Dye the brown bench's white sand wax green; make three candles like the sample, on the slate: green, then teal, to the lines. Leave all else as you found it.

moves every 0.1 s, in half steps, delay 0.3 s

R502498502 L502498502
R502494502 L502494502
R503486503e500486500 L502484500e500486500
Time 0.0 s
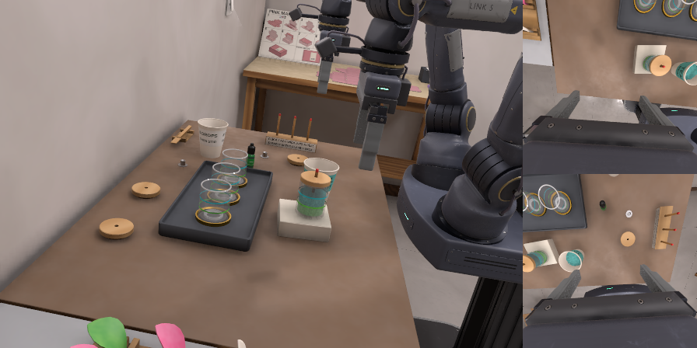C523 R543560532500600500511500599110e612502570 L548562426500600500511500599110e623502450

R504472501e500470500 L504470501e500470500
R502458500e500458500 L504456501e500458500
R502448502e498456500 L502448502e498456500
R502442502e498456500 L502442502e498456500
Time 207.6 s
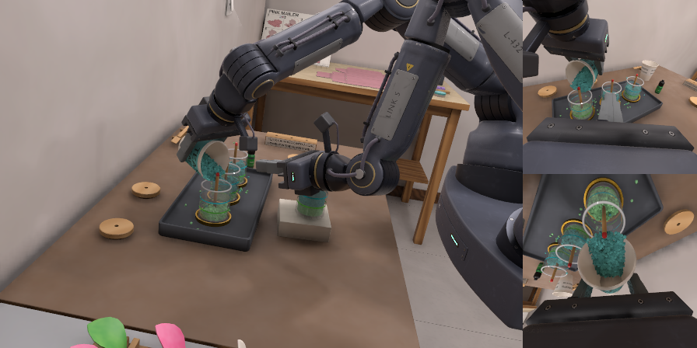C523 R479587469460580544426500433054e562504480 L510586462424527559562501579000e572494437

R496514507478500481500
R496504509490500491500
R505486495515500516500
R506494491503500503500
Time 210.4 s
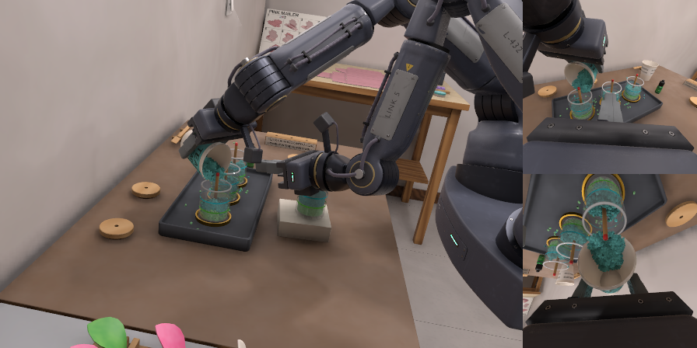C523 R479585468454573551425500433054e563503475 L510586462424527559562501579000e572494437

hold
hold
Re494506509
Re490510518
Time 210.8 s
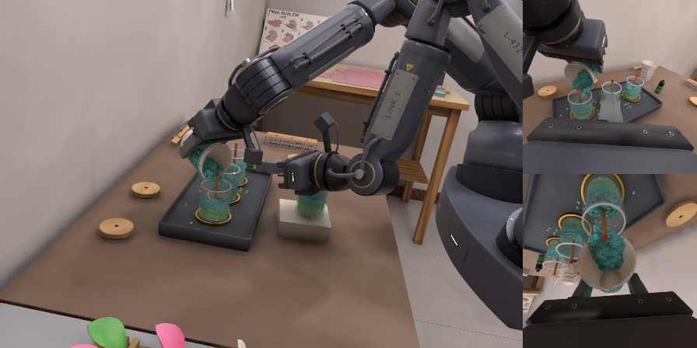C523 R479585468454572551426500433054e563503475 L510586462424527559562501579000e572494437

Re489512522
R507492495514500511500
R515476487536500533500
hold
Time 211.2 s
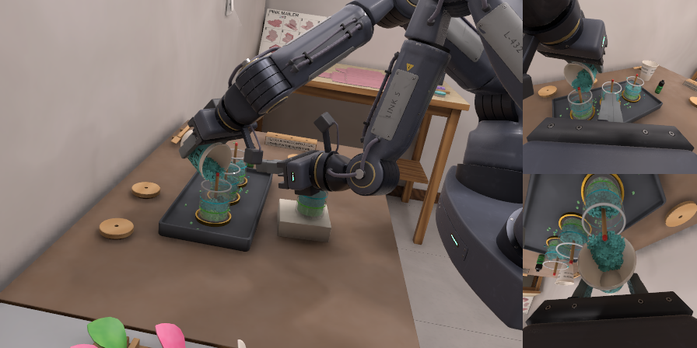C523 R479585468454572551426500433054e562504478 L510586462424527559562501579000e572494437

R500502500492500492500
R493508511
R504492501510500510500
R510488492517500516500
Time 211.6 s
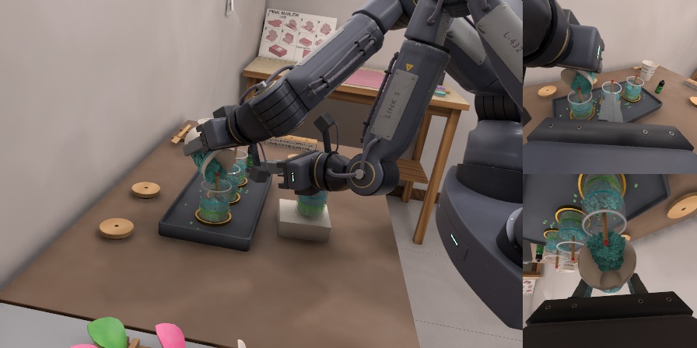C523 R481582466445557561426500433054e563504472 L510586462424527559562501579000e572494437

R500504498490500490500
R491512514473500475500
R493508511
R502500500496500499500
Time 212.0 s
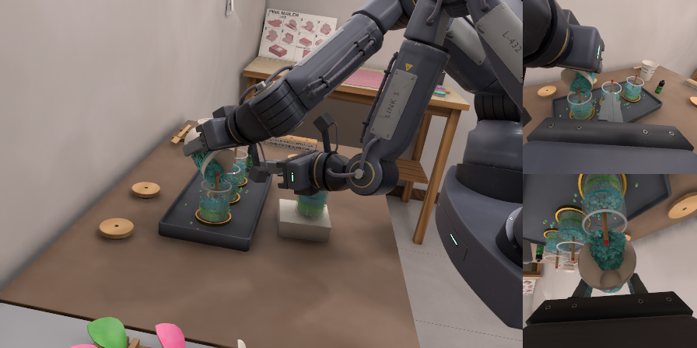C523 R481582466446558561426500433054e563504472 L510586462424527559562501579000e572494437

hold
hold
hold
hold
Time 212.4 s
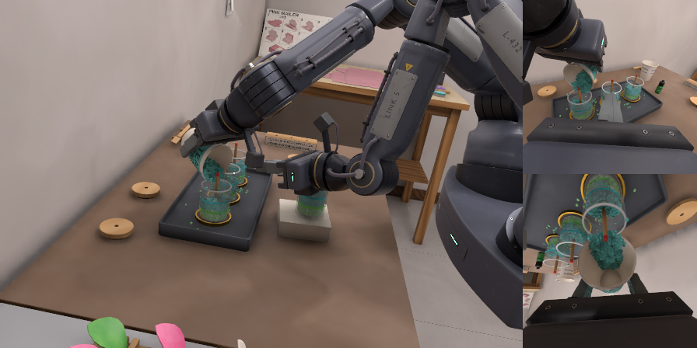C523 R480584468451569554426500433054e563504476 L510586462424527559562501579000e572494437

hold
hold
hold
R500502502495500495500
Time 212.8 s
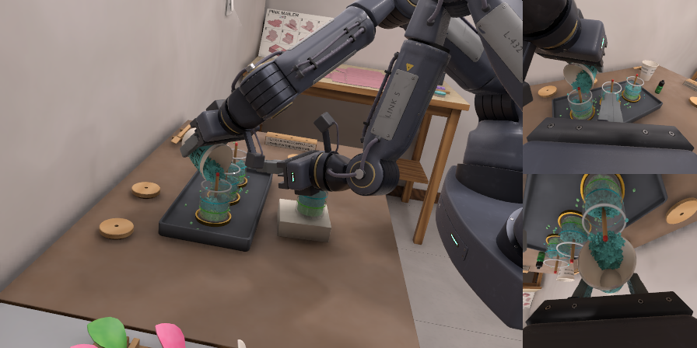C523 R480584468451569554426500433054e563504476 L510586462424527559562501579000e572494437

R497508503487500487500
R496516507475500476500
R494520509466500470500
R491510514462500467500
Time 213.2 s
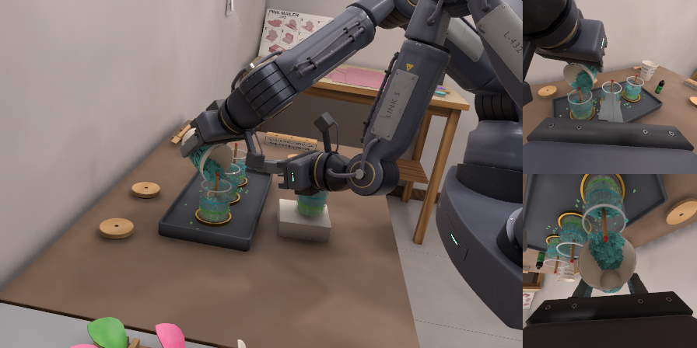C523 R479584468453571552426500433054e562504478 L510586462424527559562501579000e572494437

R490494518462500469500
R495468521463500475500
R509452525465504484500
R538450523459508491500
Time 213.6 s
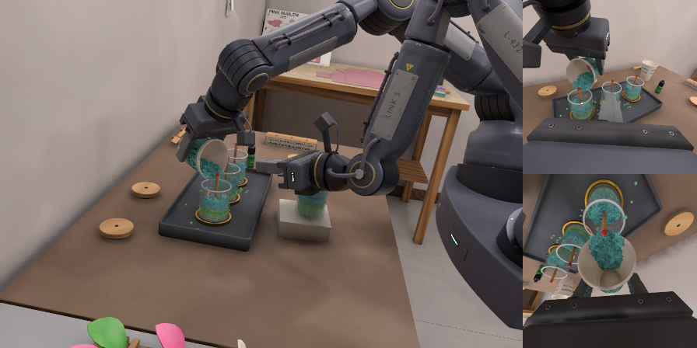C523 R478588470468588536425500433054e559508487 L510586463424527559562501579000e572494437

R565458521452514493500
R583470523448520496500
R591484523446522496500
R596494522444526493500
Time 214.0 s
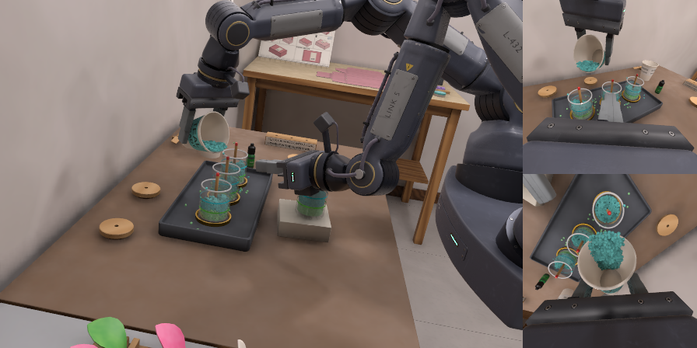C523 R481579475482598506423489438054e563504508 L510586462424527559562501579000e572494437

R598498522445530491500
R599504525445534488500
R601510527444538485500e589512604
R601518527446540484500
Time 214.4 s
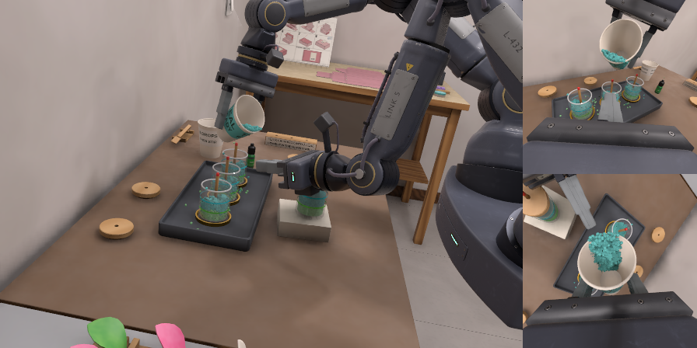C523 R500576480483594471413471460054e580496532 L510586463424527559562501579000e572494437

R602526529449542480500
R600538529453542479500
R596550528456540478500
R583564525462536477500
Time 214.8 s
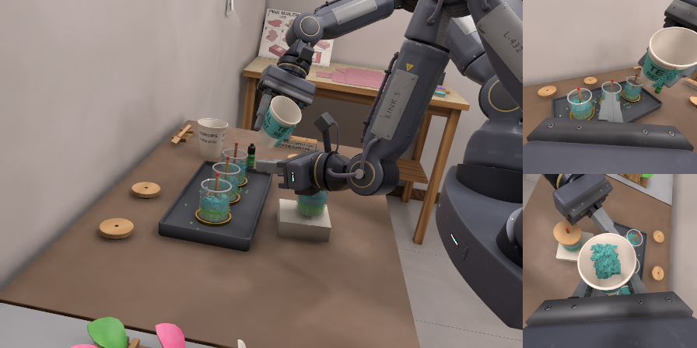C523 R520578486479578442404472497054e599499552 L510586463424527559562501579000e572494437

R567570521471530481500
R548568515481522485500
R531560509488514489500
R516546504
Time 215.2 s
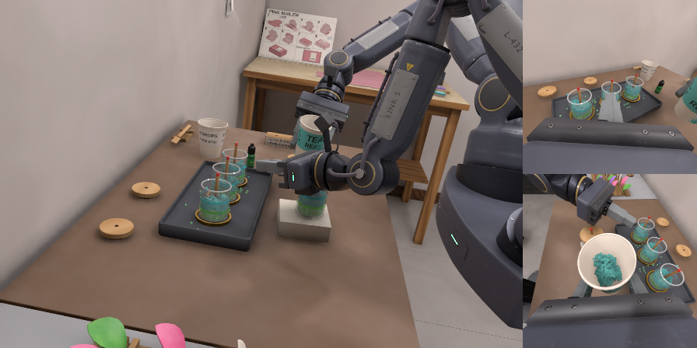C523 R538590492471563428405491530054e615511565 L510586463424527559562501579000e572494437

R508536502498502498500
R504534499
R502536498
R502532498
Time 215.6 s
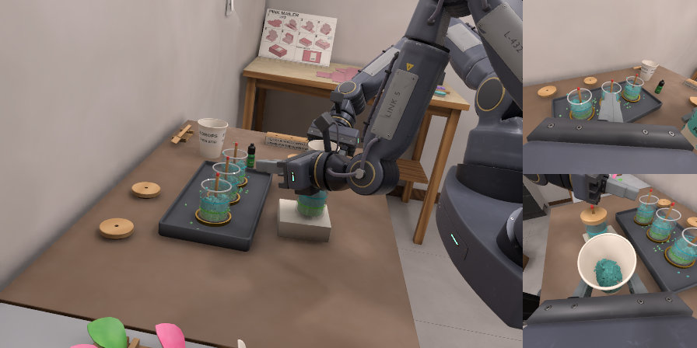C523 R544602494468559426408499539054e617521569 L510586463424527559562501579000e572494437

R502526498
R500514498
R500508498502500500540
R502502498502500500540
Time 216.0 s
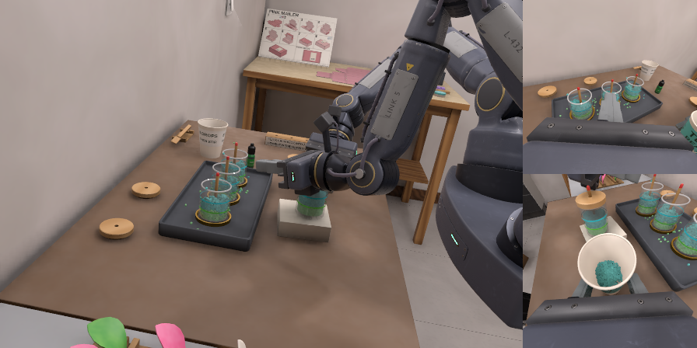C523 R544609494468558425408500539054e615527570 L510586463424527559562501579000e572494437

R503500497500500500540
R502498498500500500540
R500498498500500500540
R500498498500500500535
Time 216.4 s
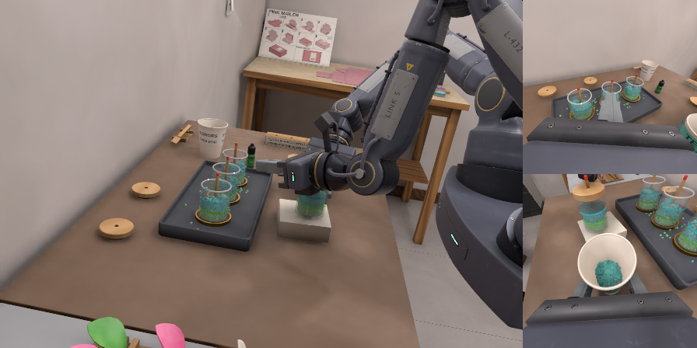C523 R544611494468559426408500540054e615528570 L510586463424527559562501579000e572494437

hold
hold
hold
hold
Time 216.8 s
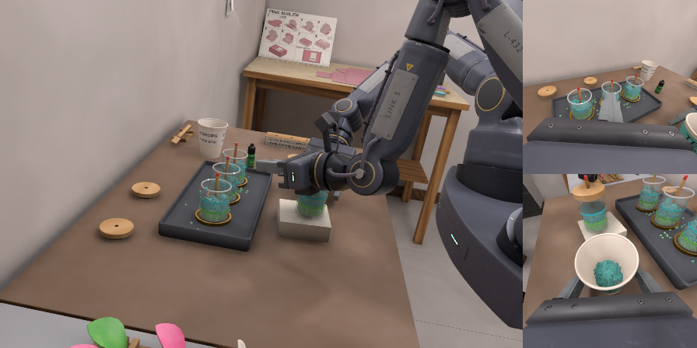C523 R544611494468559426408500540094e615528570 L510586463424527559562501579000e572494437

hold
hold
hold
hold
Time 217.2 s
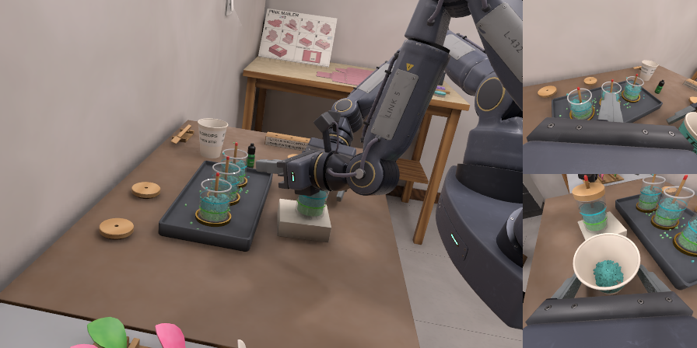C523 R544611494468559426408500540100e615528570 L510586463424527559562501579000e572494437

hold
R505492505
R509484514
R516470528
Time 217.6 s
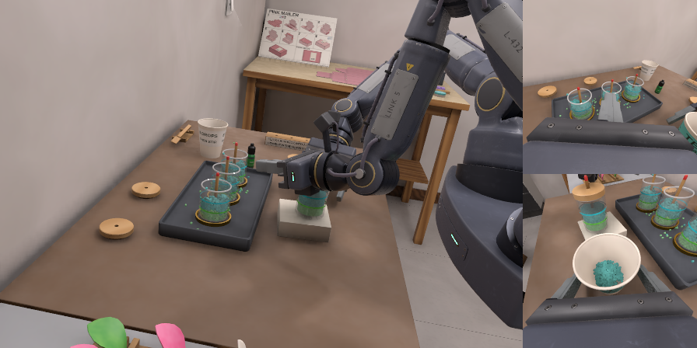C523 R544611494468559426408500540100e615528570 L510586463424527559562501579000e572494437

R520454539
R522430548
R522412548
R516398538
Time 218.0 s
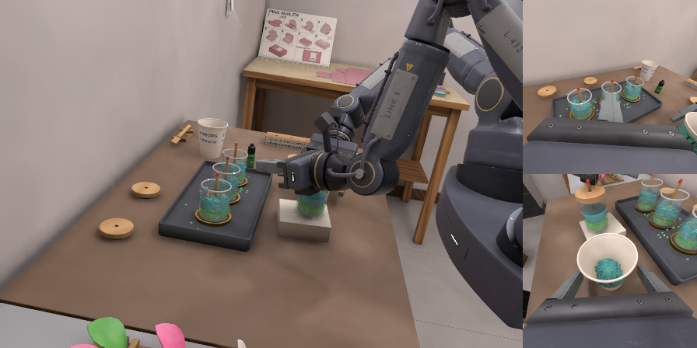C523 R546607498468559426408500540100e621522570 L510586463424527559562501579000e572494437

R504390528500502498480
R476400507503506495500
R446420486506512493500
R409446469511518488500
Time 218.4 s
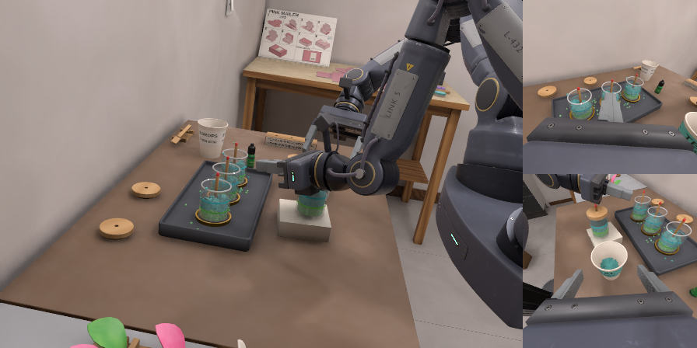C523 R550588508468559426408500540100e632506565 L510586463424527559562501579000e572494437

R386474462514524485500
R374492459514528485500
R374500459515530487500
R376506459515530487500
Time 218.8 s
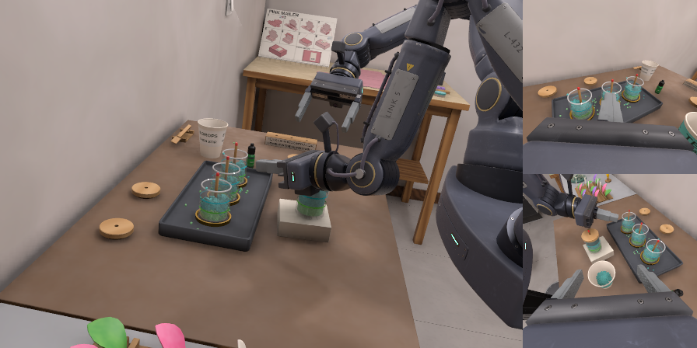C523 R539574506466564431412503547100e626497559 L510586463424527559562501579000e572494437

R372512457515532487500
R374520459515532489500
R375524461514532491500
R377532462514532491500
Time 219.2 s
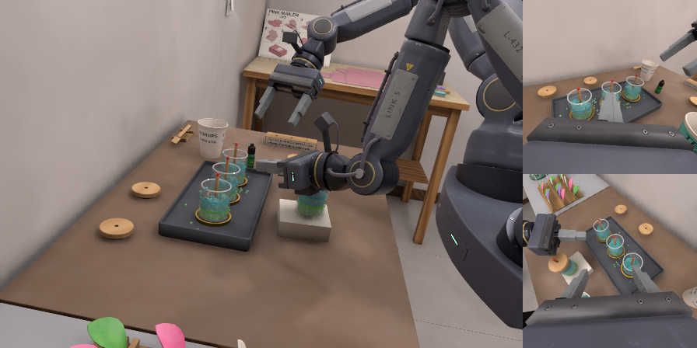C523 R509574497461576448426507566080e596493544 L510586463424527559562501579000e572494437

R381540463514532491500
R385554464514530493500
R395566466512528494500
R414574472511524496500
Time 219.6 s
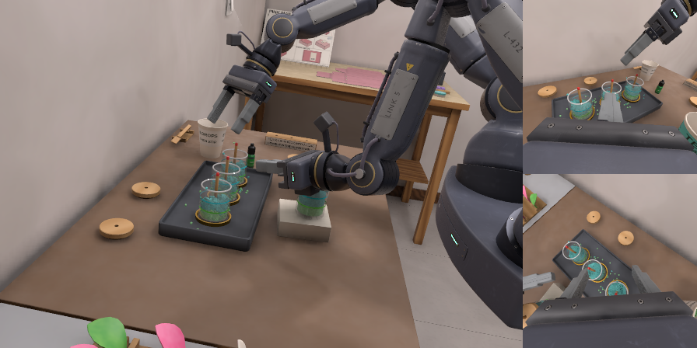C523 R483580489457583464443506582080e574497524 L510586463424527559562501579000e572494437

R438574482509518498500
R461564489504512499500
R482548496
R494530499502502500500
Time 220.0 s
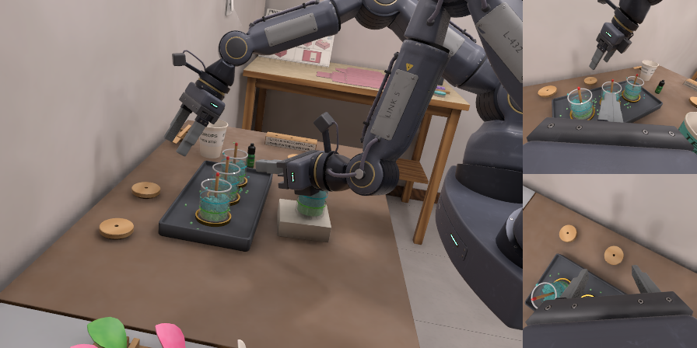C523 R462593482456587479459501591080e559513506 L510586463424527559562501579000e572494437

R500518500502502500500
hold
R502502500
hold
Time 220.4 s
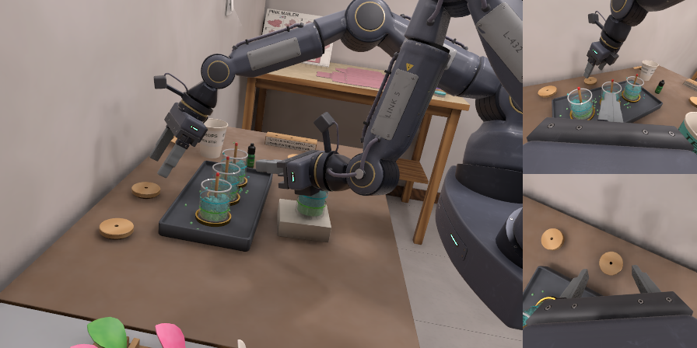C523 R458602481456588482463500593080e556520503 L510586463424527559562501579000e572494437

hold
hold
hold
hold
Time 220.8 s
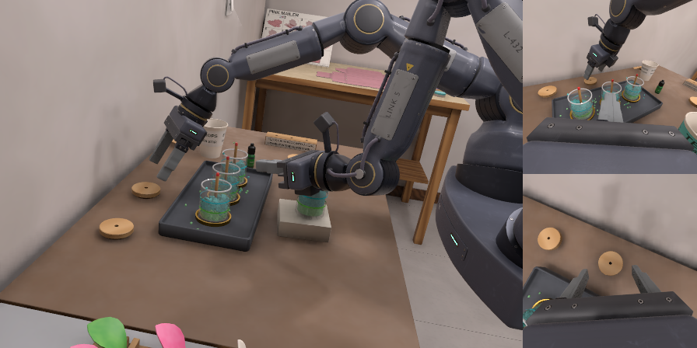C523 R458603481455588482463500593080e556520503 L510586463424527559562501579000e572494437

R498506498
R495516497
R487530493
R483538492
R483538492
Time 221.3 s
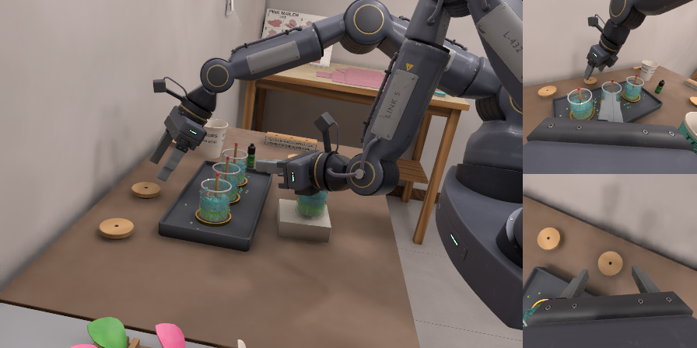C523 R457604481455588482463500593080e555522503 L510586463424527559562501579000e572494437

R487530495
R491520496
R497510497
R500502498
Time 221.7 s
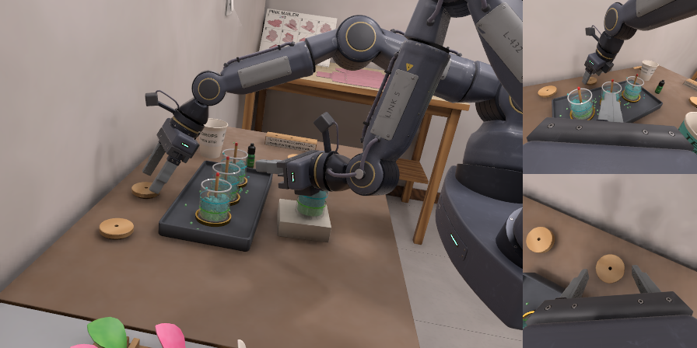C523 R454611480456588482463500593080e552532500 L510586463424527559562501579000e572494437

R502500498
R502500498500500500474
hold
hold
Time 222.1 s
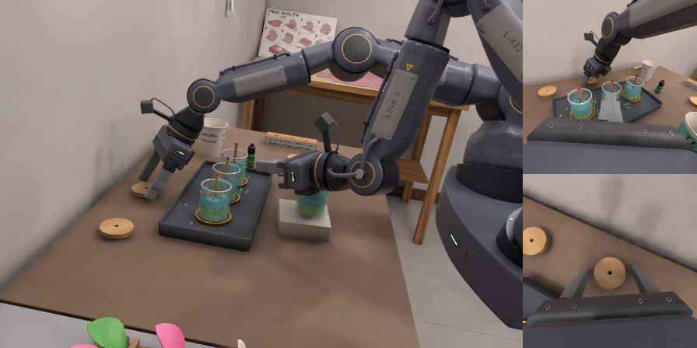C523 R453614480455588482463500593080e552534499 L510586463424527559562501579000e572494437

R502496500
hold
hold
hold
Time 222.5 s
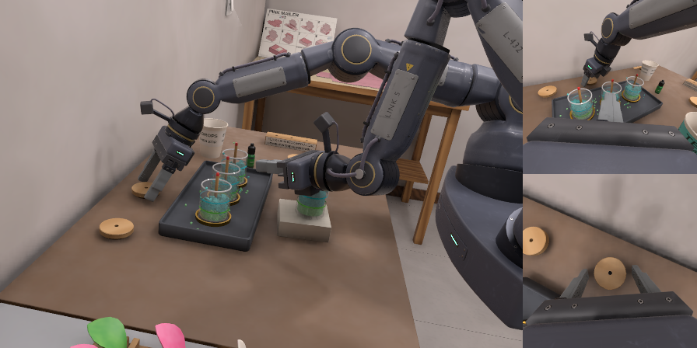C523 R453614479456588482463500593069e552534499 L510586463424527559562501579000e572494437

hold
R502498498500500500494
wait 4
R502490498
R504478501
R506452501
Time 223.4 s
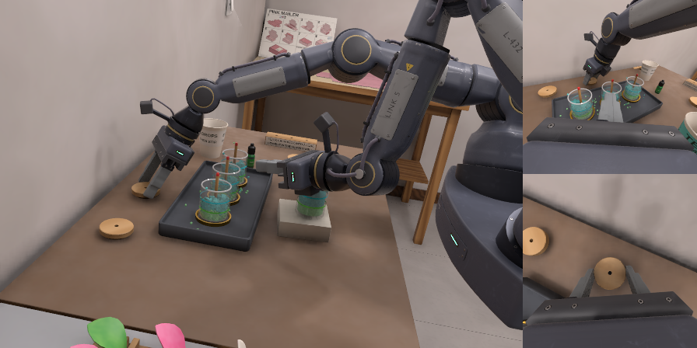C523 R452614480456588482463500593058e552535499 L510586463424527559562501579000e572494437

R512428503
R523402507
R540390515
R560388524
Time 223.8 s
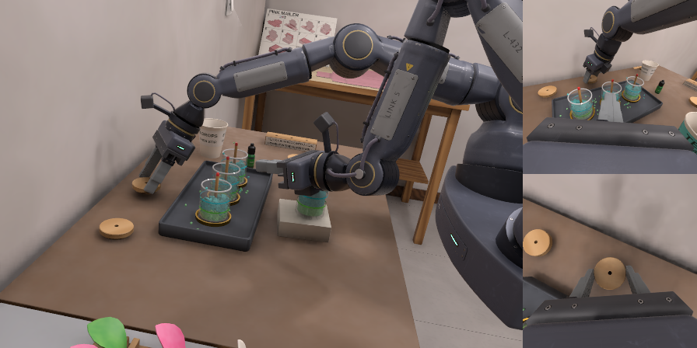C523 R453607480455588482463500593058e553527500 L510586463424527559562501579000e572494437

R581402533
R597428541
R608448547
R616476551
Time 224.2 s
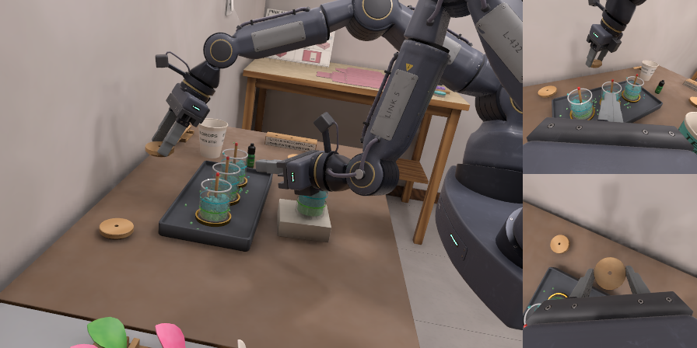C523 R462585484455588482463500593058e564503507 L510586463424527559562501579000e572494437

R610500548
R592520539
R568528528
R538526513
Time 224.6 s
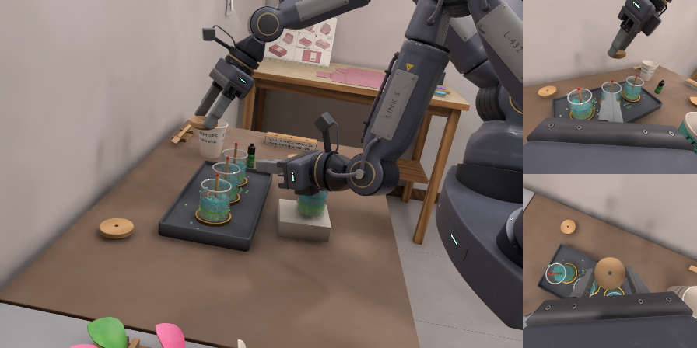C523 R485577494455588482463500593058e581486517 L510586463424527559562501579000e572494437

R518516504
R506508501
hold
hold
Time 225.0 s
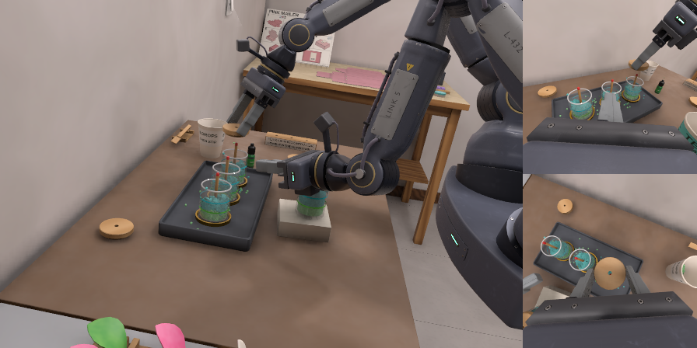C523 R497582499456588482463500593058e585484521 L510586463424527559562501579000e572494437

hold
hold
hold
R502500498
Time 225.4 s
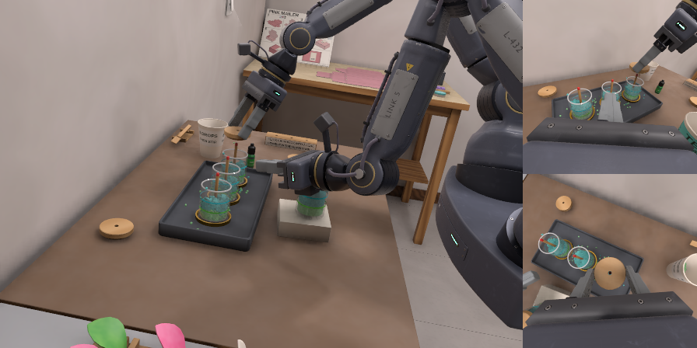C523 R497583499456588482463500593058e585484521 L510586463424527559562501579000e572494437

R503504497
R503512497
R500516498
R500516498
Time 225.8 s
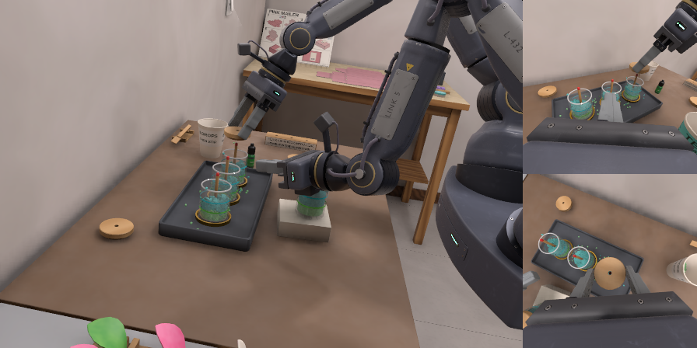C523 R497583499456588482463500593058e585484521 L510586463424527559562501579000e572494437

R502514498
R502510498
R502506498
R502502498
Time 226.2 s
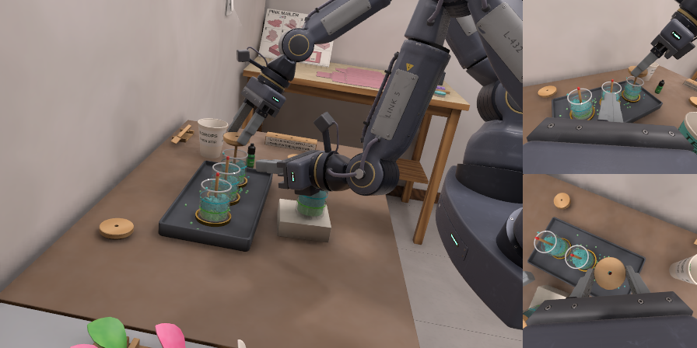C523 R497586499456588482463500593058e583486521 L510586463424527559562501579000e572494437

R502500498
hold
hold
hold
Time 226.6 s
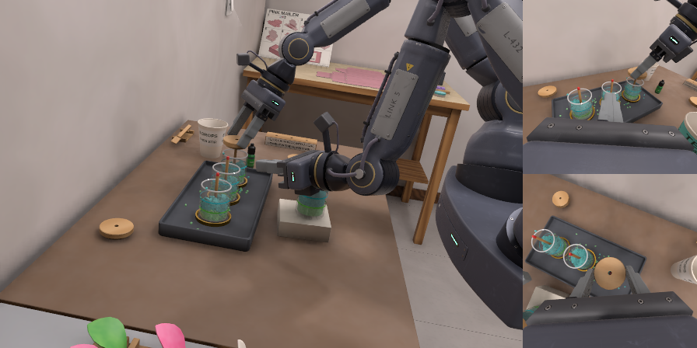C523 R497588499456588482463500593058e583486521 L510586463424527559562501579000e572494437

R500502498
R500506498
R502514498
R502518498
R502520498
R502516498
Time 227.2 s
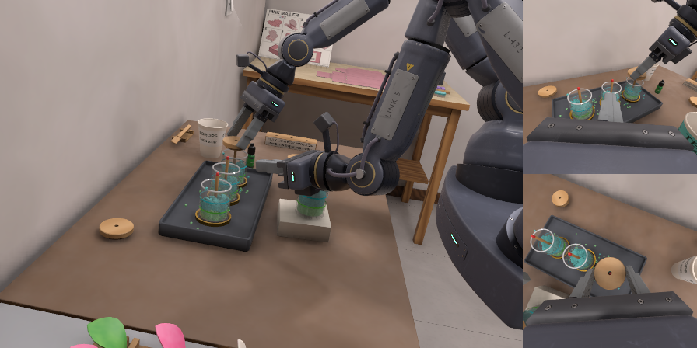C523 R497589499456588482463500593058e582487521 L510586463424527559562501579000e572494437

R502510498
R502506498500500502516
hold
hold
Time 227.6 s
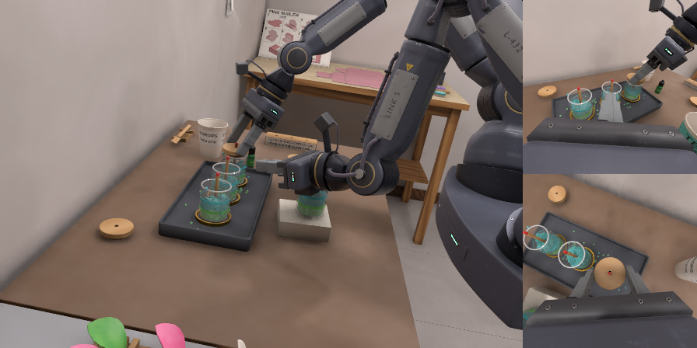C523 R497593499456588482463500593058e580489521 L510586463424527559562501579000e572494437

hold
hold
hold
hold
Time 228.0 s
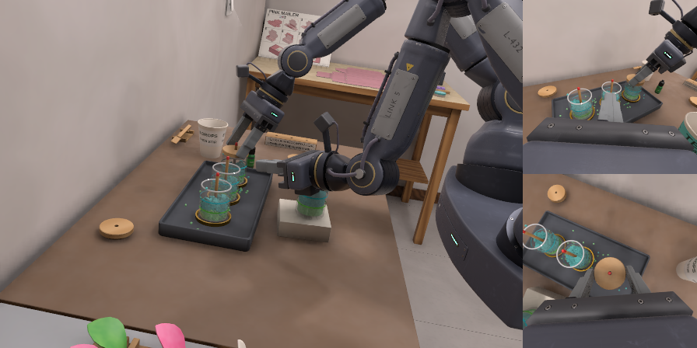C523 R497594499455587482463500593073e580489522 L510586463424527559562501579000e572494437

hold
hold
hold
hold
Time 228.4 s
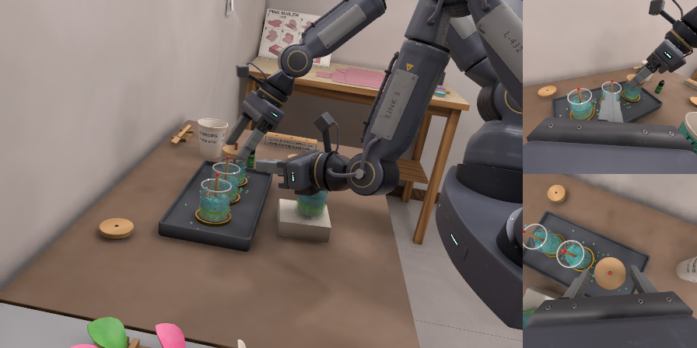C523 R497594499455587482463500593074e580489522 L510586463424527559562501579000e572494437

hold
R506490499
R512478503
R517458506
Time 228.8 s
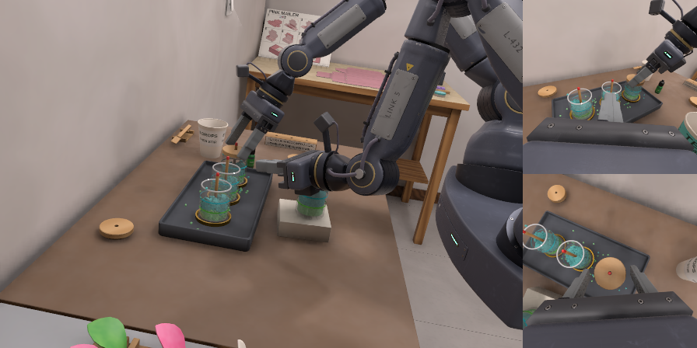C523 R497594499455587482463500593074e580489522 L510586463424527559562501579000e572494437

R524444512500502498506
R537448529498516491500
R547466548495532487500
R561498573492552480500
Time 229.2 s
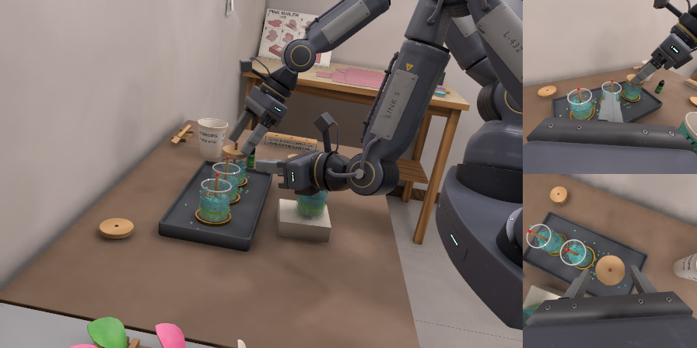C523 R499588500455587482463500593074e586484522 L510586463424527559562501579000e572494437

R576530591492566473500
R583546603494576474500
R585550603497578477500
R585550605499580479500
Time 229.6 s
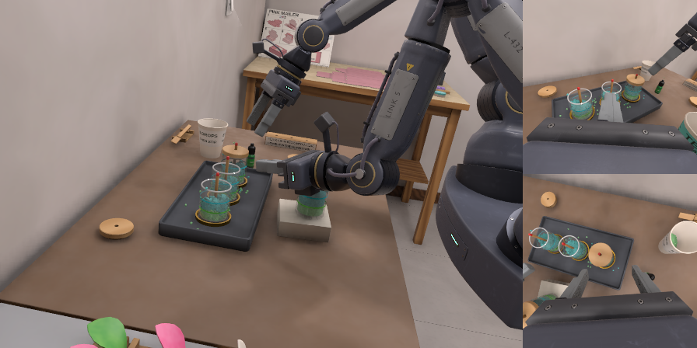C523 R510584512462592490491507599080e593479521 L510586463424527559562501579000e572494437

R585550605500582482500
R575544593503574486500
R565536576507562489500
R545524553506542493500
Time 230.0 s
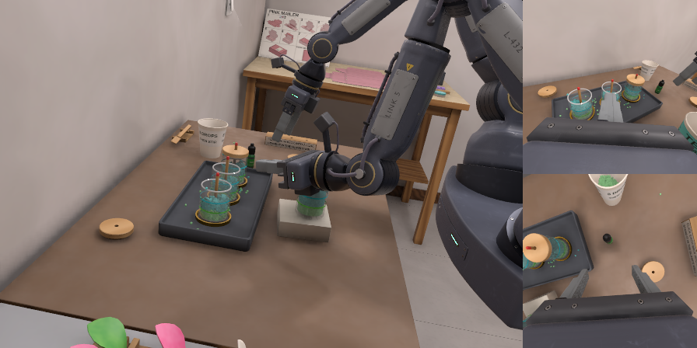C523 R528595535476597505549507587080e591479519 L510586463424527559562501579000e572494437

R524510528503524497500
R512504511
hold
hold
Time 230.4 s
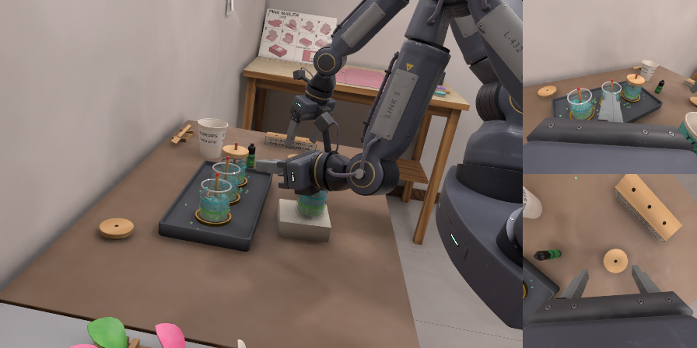C523 R539602548486598515577501563080e587480517 L510586463424527559562501579000e572494437

hold
hold
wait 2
R501496496
hold
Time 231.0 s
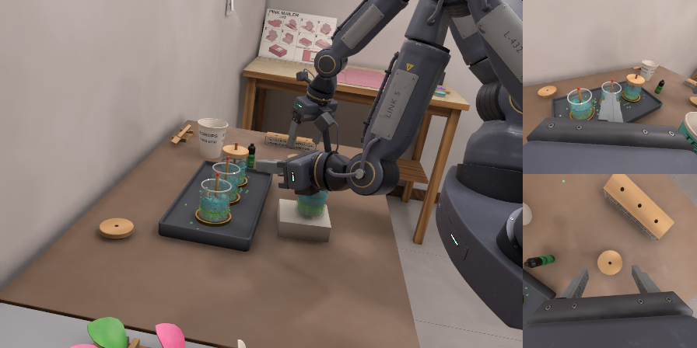C523 R540602550488598516580500560080e587481517 L510586463424527559562501579000e572494437

R500498498
hold
R500498498
R500498498
R500506500
R500518502
R499532504
R497542503500502498500
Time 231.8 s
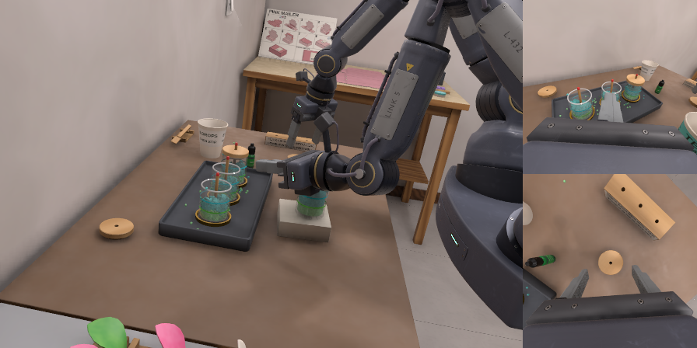C523 R540602550488598516580500560080e586481517 L510586463424527559562501579000e572494437

R497542505
R497534503
R500522502
R502512500
